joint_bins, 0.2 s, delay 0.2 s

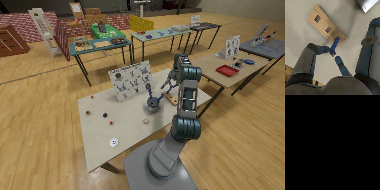R joints 67 -36 43 62 0 74 -38, 543 -410 127, 0 0 -100, 99 11 0, 30, tips 0 -25 158, 124 0 138, 0 24 158, -124 0 138. Torso joints 531. Base. Head -24 47. Camera 13 131 724, 63 -28 -73, -40 -92 0

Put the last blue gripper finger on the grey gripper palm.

128 128 129 129 128 126 128 47 128 128 128 128 128 128 128 128 128 128 128 128 128 128 128 128 128 128
